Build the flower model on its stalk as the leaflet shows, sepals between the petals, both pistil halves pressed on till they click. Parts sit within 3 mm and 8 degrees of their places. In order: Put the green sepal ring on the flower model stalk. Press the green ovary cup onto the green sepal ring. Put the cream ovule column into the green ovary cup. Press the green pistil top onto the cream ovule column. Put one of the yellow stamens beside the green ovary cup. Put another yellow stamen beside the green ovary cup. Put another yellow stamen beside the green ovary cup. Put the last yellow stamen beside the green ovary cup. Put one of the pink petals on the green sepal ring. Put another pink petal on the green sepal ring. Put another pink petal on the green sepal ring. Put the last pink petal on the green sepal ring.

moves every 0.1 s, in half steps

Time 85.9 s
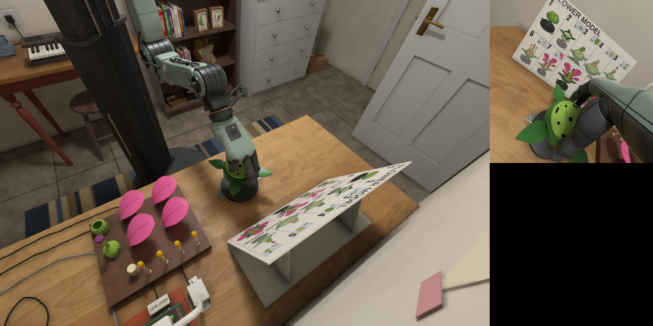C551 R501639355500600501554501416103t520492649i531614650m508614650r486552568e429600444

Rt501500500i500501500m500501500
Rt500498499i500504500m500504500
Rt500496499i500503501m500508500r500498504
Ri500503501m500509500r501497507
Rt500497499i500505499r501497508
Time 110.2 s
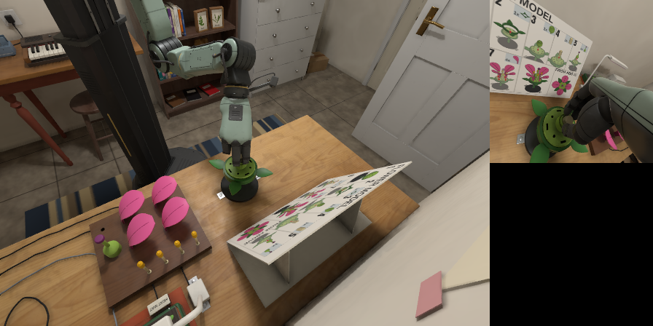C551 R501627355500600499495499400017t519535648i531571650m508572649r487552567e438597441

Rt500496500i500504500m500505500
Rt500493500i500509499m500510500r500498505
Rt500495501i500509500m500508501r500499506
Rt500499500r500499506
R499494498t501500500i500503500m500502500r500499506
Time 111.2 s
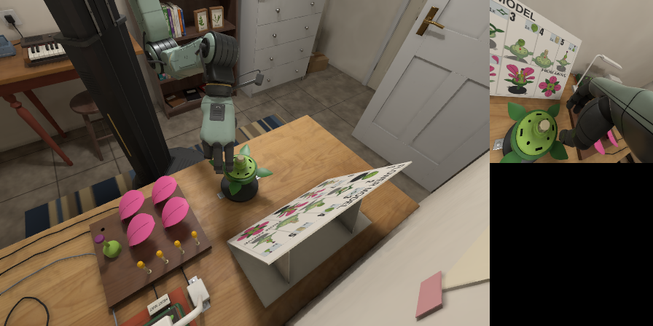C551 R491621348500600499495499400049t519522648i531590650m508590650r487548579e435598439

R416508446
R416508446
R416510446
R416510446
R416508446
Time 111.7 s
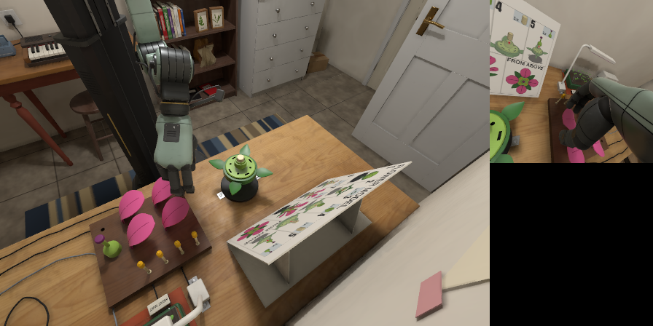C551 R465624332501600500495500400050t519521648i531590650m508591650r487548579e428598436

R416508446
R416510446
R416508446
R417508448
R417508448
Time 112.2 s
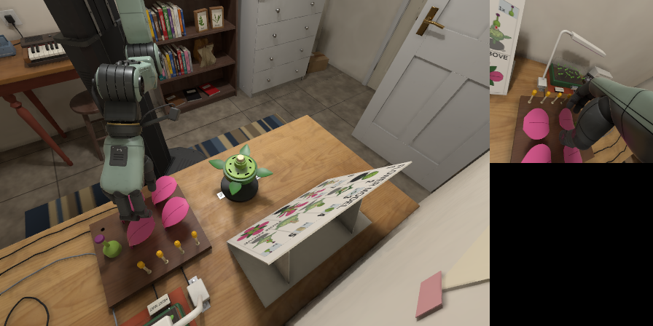C551 R444625318501600500495500400050t519521648i531590650m508591650r487548579e423596428

R414510447
R414508447
R417510448501500502500
R419512447
R432520456
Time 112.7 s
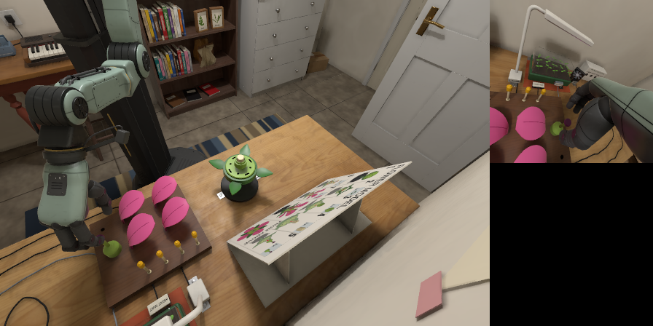C551 R419628301500600501495501400050t519521648i531590650m508591650r487548579e416591416

R462534475
R489540494
R501524502
hold
hold
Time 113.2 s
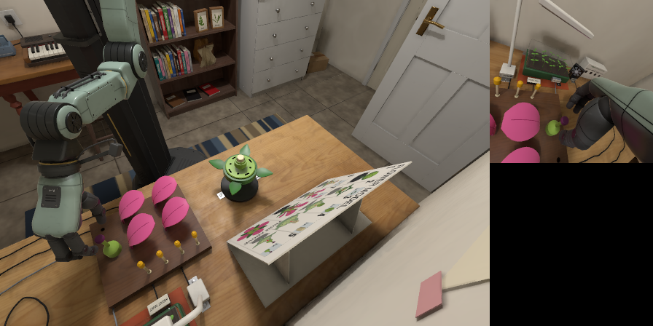C551 R416634300500600500495500400050t519521648i531590650m508591650r487548579e414591415

hold
R500522500
R502540499
R502548499
R502548499
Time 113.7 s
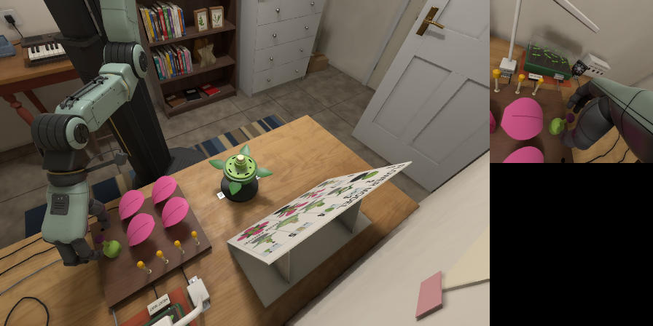C551 R416642299500600500495500400050t519521648i531590650m508591650r487548579e415591415

R500548500
R500546500
R500544500
R500540500
R500538500
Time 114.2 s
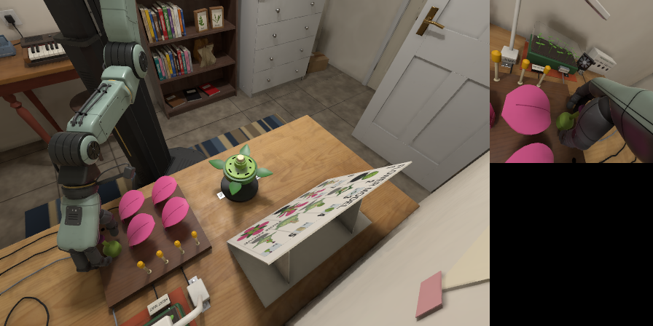C551 R416653299500600500495500400050t519521648i531590650m508591650r487548579e415591415

R500534500
R500520500
hold
hold
R501502502t500502500i499499500m500499500
Rt500506500i499495500m500495500
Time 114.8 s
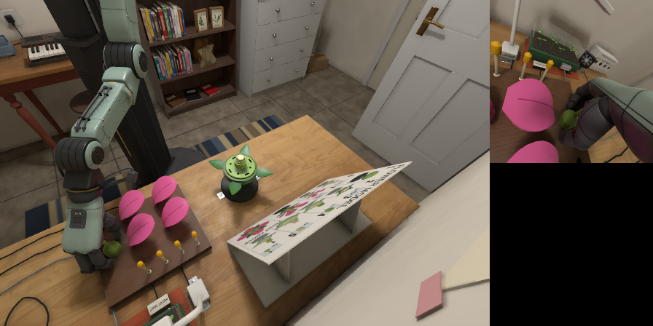C551 R416657299500600500495500400049t519522648i531590650m508590650r487548579e415591415

hold
Ri500496500m500495500
Rt500504500i500496500m500495500
Ri500496500m500495500
Rt500503500i500496500m500495500
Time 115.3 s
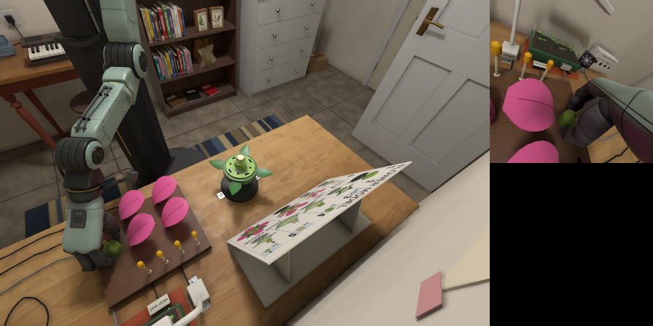C551 R416657299500600500495500400034t520528649i530582650m508582650r487548579e415591415

Rt500499500i500496500m500495500
Rt500506499i500498500m500498499
Rt502520495i499492498m500493497r500500497
Rt503534489i499487496m499487494r500500496
Rt503535488i498484495m499484494
Rt503535488i498482494m499483493r500500497
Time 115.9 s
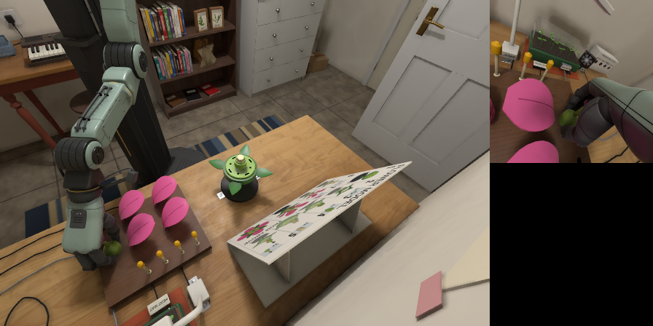C551 R416657299500600500495500400029t520532648i531581650m508580649r487549576e415591415

Rt503533488r500500497
Rr500500497
Rt503534488r500501497
Rr500501497
R500498500
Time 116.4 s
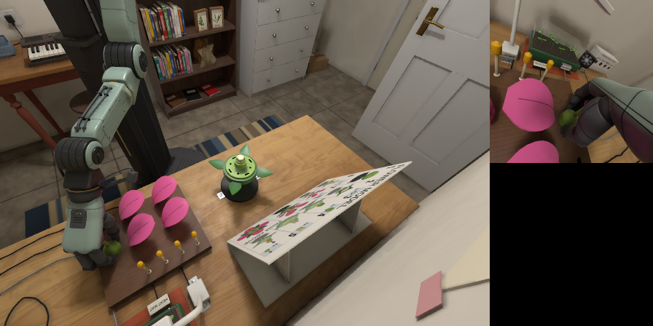C551 R416657299500600500495500400029t520532648i531581650m507580649r487549571e415591415

R500482500r500501497
R501464502
R507448506
R518442511m500484494r500502499
R539440524500498500500
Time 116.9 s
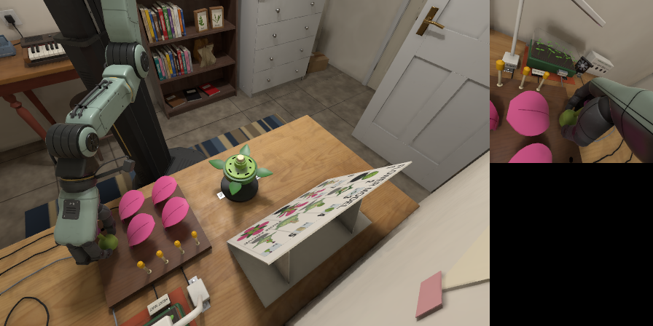C551 R418646301500600500495500400029t520532648i531581649m507580649r487551568e415592417

R559440537500496500500
R566440544500494500500
R566440544
R568442544502496499500
R567442542504494498500
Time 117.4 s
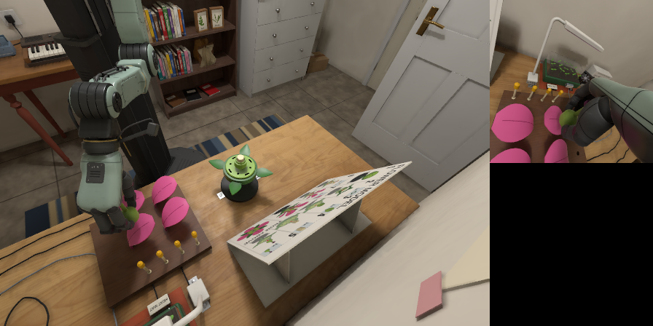C551 R435629312500600498499498400029t520532648i531581649m508580649r487552568e420595425

R568444544504494500500
R571446545503496501500
R577458548502496499500
R581472551502494499500
R584486554502494499500
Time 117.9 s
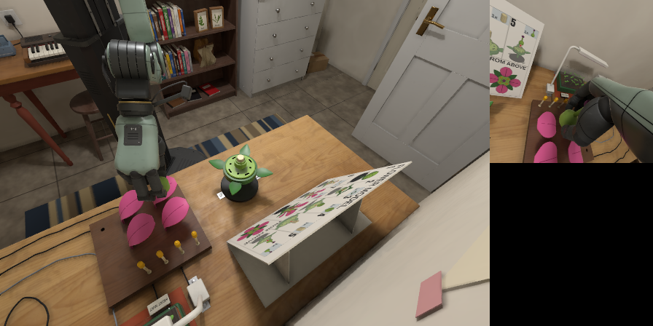C551 R455616325500600499503499400029t520532648i531581649m508580649r487552568e426596429

R585496556502494499500
R587502555
R584502554502496499500
R584502554502494499500
R584502554500494500500
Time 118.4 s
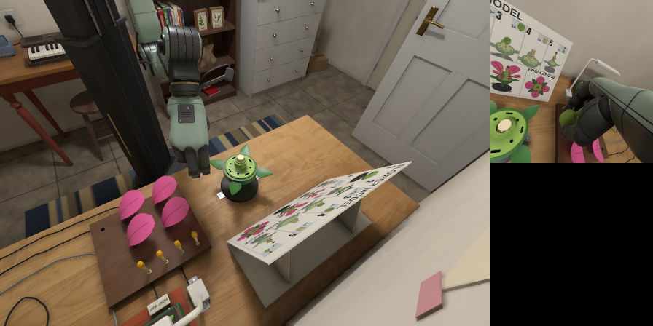C551 R478615340500600500508500400029t519532648i531581649m508580649r487552568e431597436

R585502556500496500500
R584504554502496499500
R577508548502494499500
R563516542
R536530525
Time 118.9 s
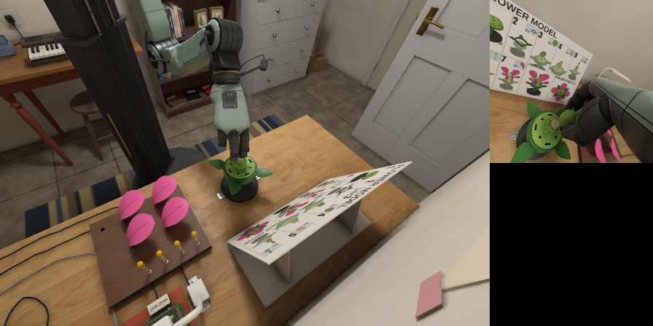C551 R499616354499600499511500401029t519532648i531581649m508580649r487552568e437597440

R512542508
R500532500
hold
hold
hold
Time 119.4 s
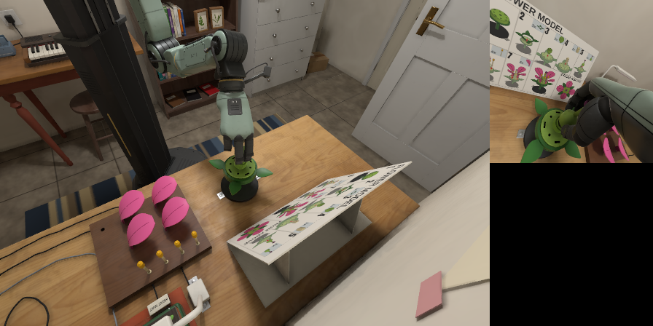C551 R501622356500600500512500401029t519532648i531581649m508580649r487552568e436598441

hold
R497504499499500498500
R497506499500500496500t504534488i497482494
R497510499
R498512501
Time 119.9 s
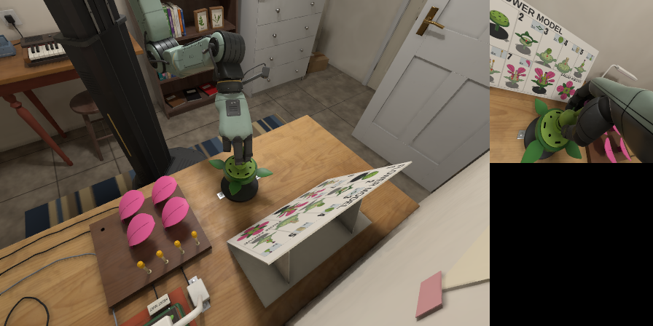C551 R501622355502600500512500401029t520532648i531581649m508580649r487552568e435598442

R500512500
R500512500
R500512500
R500510500
R500510500
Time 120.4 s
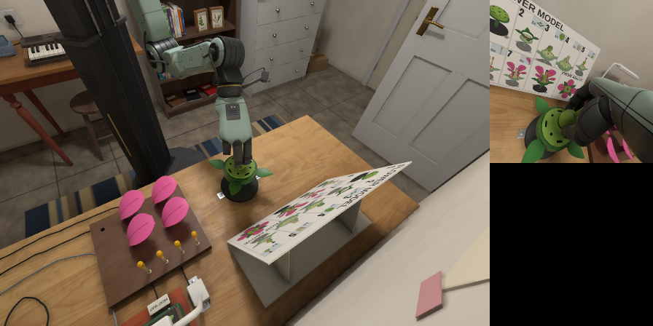C551 R501625355502600500512500401029t520532648i531581649m508580649r487552568e435598442

R501512502
R501510502
hold
hold
hold
R500504500
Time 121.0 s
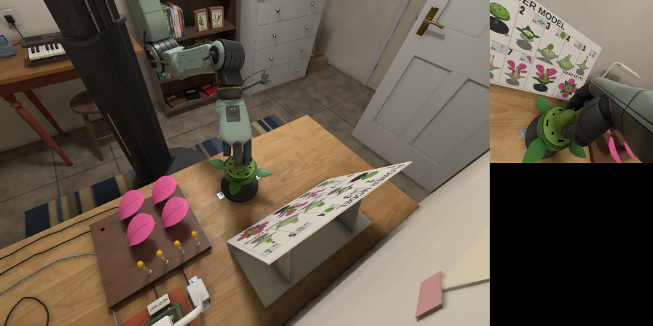C551 R501627355502600500512500401029t520532648i531581649m508580649r487552568e434599443

R500508500
R500512500
R500516500
R500522500
R500526500
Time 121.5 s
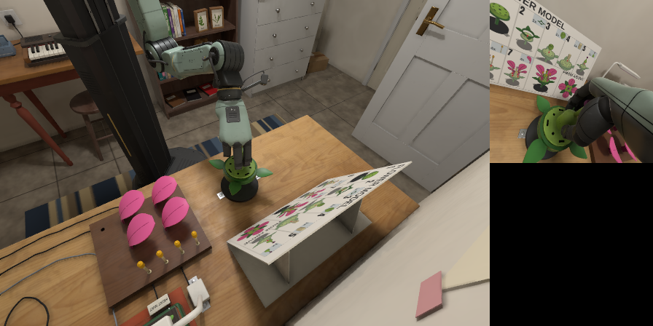C551 R501628355502600499512499401029t520532648i531580649m508579649r487552568e434599443

R500530500
Ri498483495
R498528501
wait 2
R500516500
R500504500t503527492i498488497m500488496
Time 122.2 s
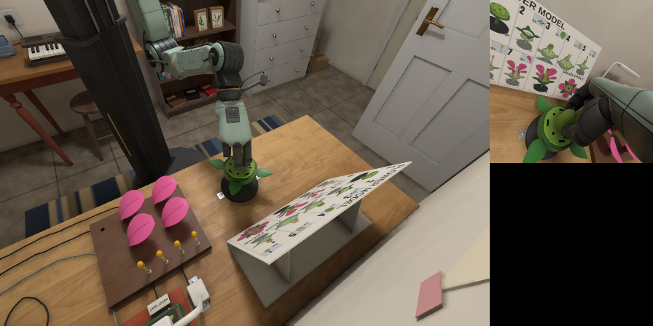C551 R501628355502600499512499401029t520532648i532580649m508579649r487552568e434599443

R500504500t501509498i499496499m500496499
Rt500499500i500500499m500500499
Ri500501500m500501500
hold
R500504500t500500499i500501500m500501500
Rt500498500i500502500m500502500
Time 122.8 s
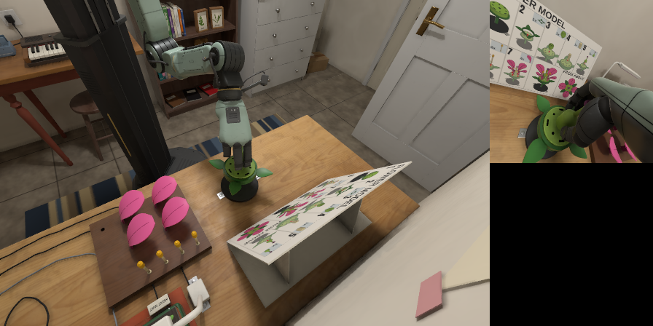C551 R501628355502600500512500401034t520529648i532582649m508581649r487552568e434599443

Rt500493500i500507500m500507500r500498503
Rt500492501i499509501m500509501r500497507
Rt500495501i499506501m500506501r500497508
Rt500499500i499501500r500498507
Rr500499505
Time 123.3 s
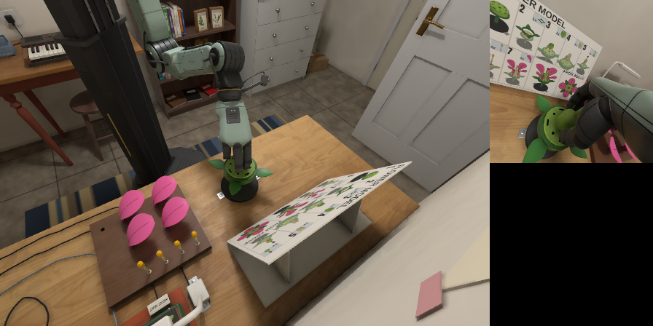C551 R501628355502600500512500401048t520522649i531590650m508590650r487548577e434599443

R500498500i500499500
R500478500r500500502
R500456500
R500446500
R500446500
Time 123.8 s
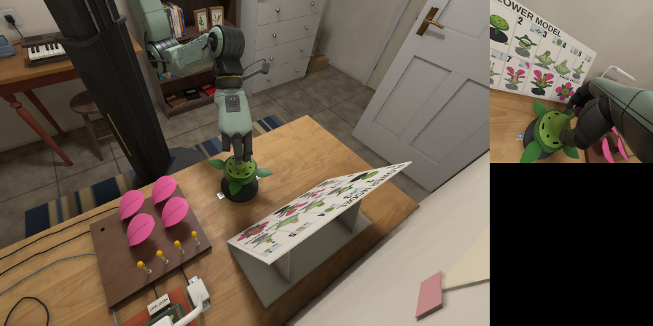C551 R501620355502600500512500401048t520523648i531590650m508590650r487548579e436598441

R500446500
R502446499
R500446500
R500450500
R500472500
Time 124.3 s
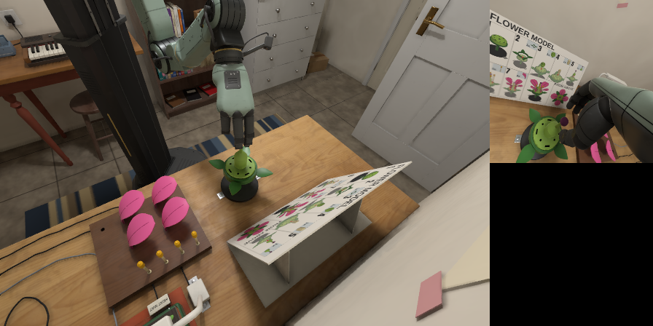C551 R501603355502600500512499401048t520523648i531590650m508590650r487548579e441595436

R502492499
R500502500
hold
R500502500
R500492500e502490499
R500476500e500472500
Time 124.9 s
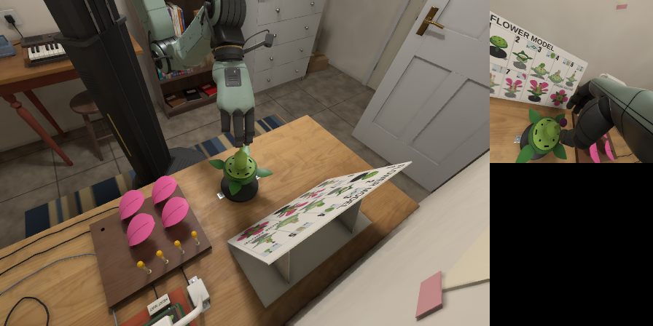C551 R501603355502600500512500401048t520523648i531590650m508590650r487548579e442594435

R500462500e500458500
R500454500e501454497
R500456500e501456497
R500464500e500458500
R500480500e498472501
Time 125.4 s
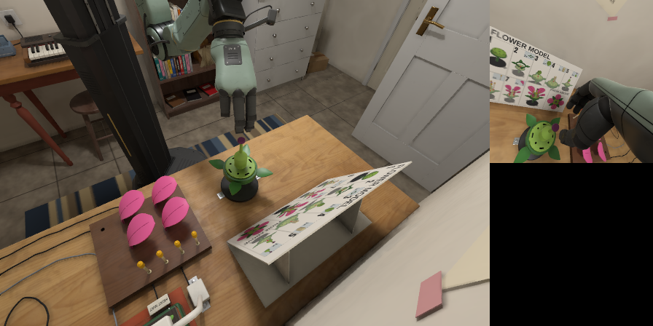C551 R501591355502600500512500401048t520523648i531590650m508590650r487548579e442583435

hold
hold
hold
hold
hold
Rt500497501i499505501m500496498
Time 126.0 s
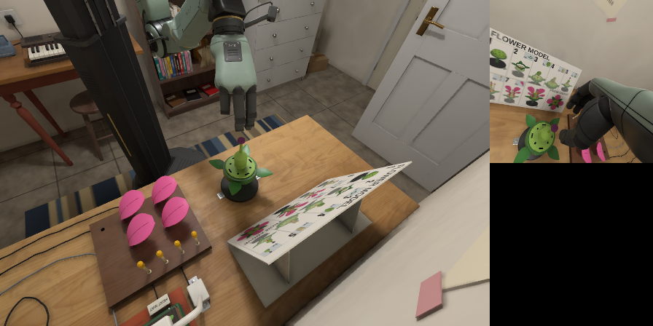C551 R501589355502600500512500401048t520523648i531590650m508590650r487548579e442581435

Rt499487502i496516502m499481487
Rt500476501i494525501m499467466
Rt500472499i491528498m499471454
Rt501476497i493520496m501483460
Ri495510497m501495474
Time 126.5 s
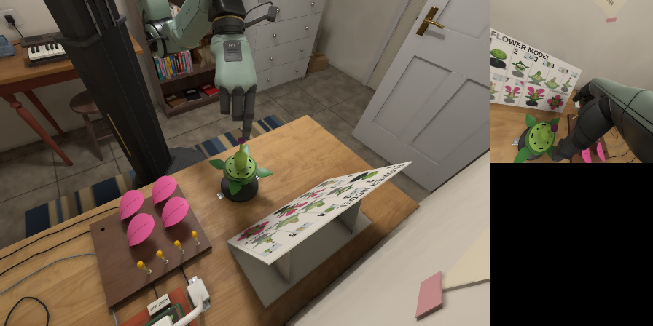C551 R501589355502600500512500401079t520490648i521623649m507554599r487548579e442581435

hold
Rm500499494
hold
hold
R481524467500504500500t500507501i500493501
R463548433498506501500t500511501i500489501
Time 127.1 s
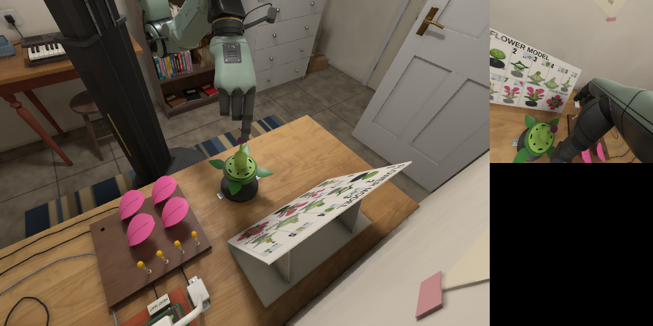C551 R499591353502600500511500401080t520488648i520623649m507552590r487548579e441581435

R455558420497508499500t499513501i499488501
R453558420497508499500t499512500i499489500
R454558422496508500500t500511500i500490500
R454556422494508501500t500511500i500489500
R455556421496508500500t500511500i500489500
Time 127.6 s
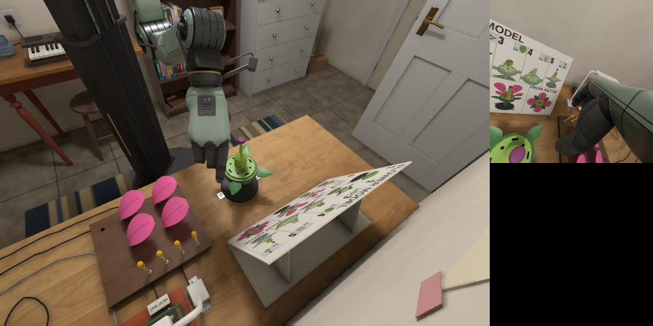C551 R488605333501600499505498400054t520506648i519606650m507552590r487548579e437581429

R455556421496508500500t500512500i500489500
R455556420496508500500t500511500i500489500
R455556421496508502500t500510500i500489500
R456558423495508502500t500509500i501489500
R459558431494506501500t500509500i501489500
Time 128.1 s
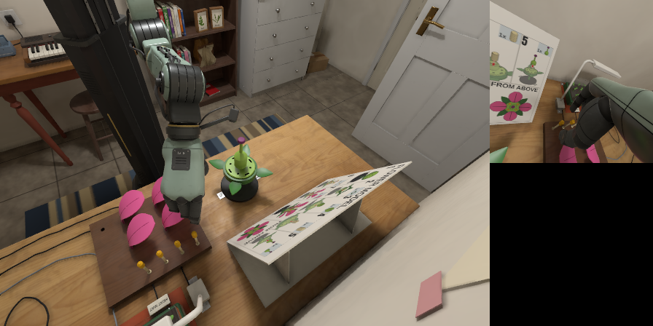C551 R475622309500600497497497400027t520523649i520588650m507552590r487548579e436577419

R474556457496504500500t500509500i501489500
R488550483t500509500i500496500
R497532497t500503500i500496500
Rt500503500
Rt500502499i500497499
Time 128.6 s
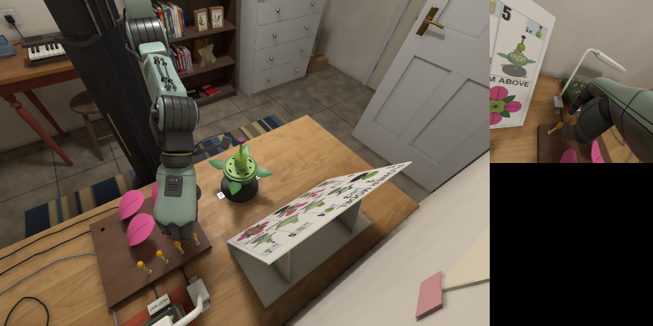C551 R472632303500600495495495400013t519533649i521578650m507552590r487548579e435575416

R500502500t501512497i502488497m500500497r500500498
Rt500502500i500499500m500501500r500500501
Rt500504499i500496499m500500499r500500499
R500504500t499495502i498506502m500500502r500500501
R500518500t500502500i500498500m501500500
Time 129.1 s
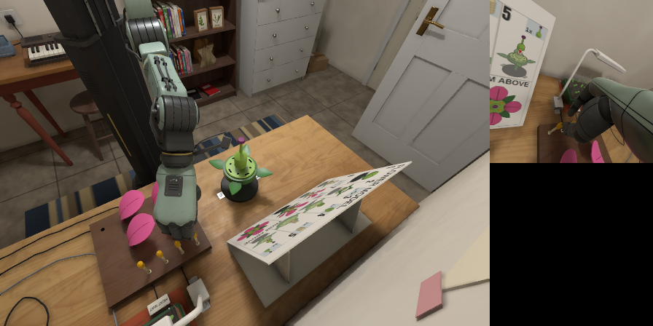C551 R472632303500600495495495400005t520539647i521573649m508552589r487548579e435575416

R500530500t500508498i501492498m500500497r500501497
R500534500t500498500i500502500m500501500r500500501
R502530499i499505501m500500501r500500501
R500530500
R500526500
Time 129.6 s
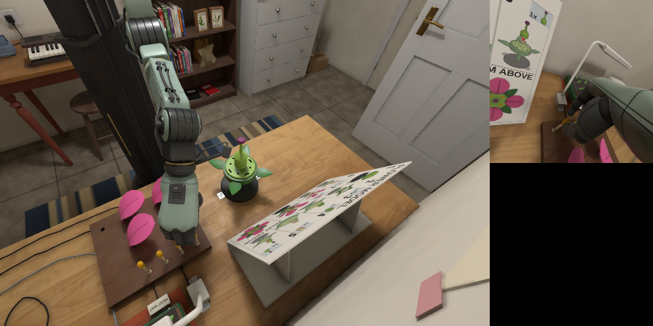C551 R472640303500600495495495400009t519536648i521576650m508553589r487548580e435575415

R501518502
hold
hold
Rt500501500i500499500
Rt500504500i500496500
hold
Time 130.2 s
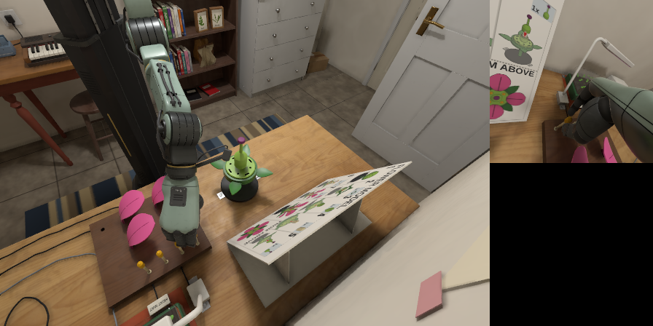C551 R472642304500600495495495400009t519536648i521576650m508552589r487548580e435575415

Rt500504500i501496500
Rt500503500i501496500
Rt500503500i501496500
Rt500503500i500496500
Rt500499500i500499500
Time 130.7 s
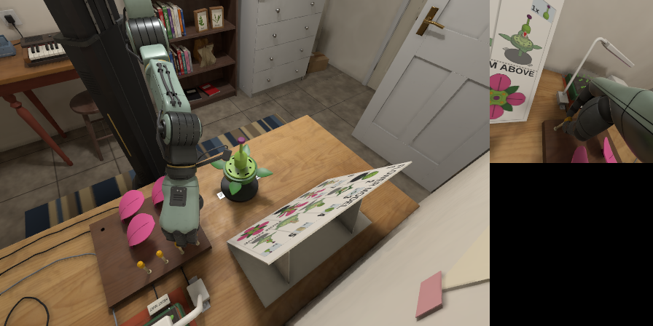C551 R472642303500600495495495400001t520541649i522570650m508552589r487548580e435575415

Rt500505499i500494498m500500499r500500499
Rt501511497i502489496m500499496r500500496
Rt501515495i502487495
Rt502514495m500500496r500500496
Rt502515495i502486495m500500496r500500497
